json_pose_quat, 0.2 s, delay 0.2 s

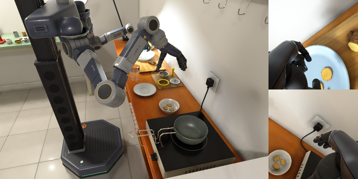R 491 -315 291, 0 0 -100, 100 0 0, 96, tips 15 -12 123, 21 106 124, 4 106 125, -13 107 122, -28 104 102. L 538 367 73, 0 -1 -100, -100 -3 0, 26, tips 16 -18 107, 16 -76 108, 6 -43 74, -10 -40 66, -21 -39 59. Base. Camera 195 -991 688, 15 80 -58, 98 -20 -2
{"right": {"position": [0.491, -0.315, 0.291], "rotation": [0.001, -0.707, -0.707, 0.000], "gripper": 0.096, "thumb": [0.015, -0.012, 0.123], "index": [0.021, 0.106, 0.124], "middle": [0.004, 0.106, 0.125], "ring": [-0.013, 0.107, 0.122], "little": [-0.028, 0.104, 0.102]}, "left": {"position": [0.538, 0.367, 0.073], "rotation": [0.004, 0.717, -0.697, 0.002], "gripper": 0.026, "thumb": [0.016, -0.018, 0.107], "index": [0.016, -0.076, 0.108], "middle": [0.006, -0.043, 0.074], "ring": [-0.010, -0.040, 0.066], "little": [-0.021, -0.039, 0.059]}, "base": [0.000, 0.000, 0.000]}

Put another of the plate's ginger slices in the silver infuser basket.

{"left": {"position": [0.537, 0.375, 0.072], "rotation": [-0.001, 0.720, -0.694, 0.000], "ring": [-0.010, -0.040, 0.065]}}
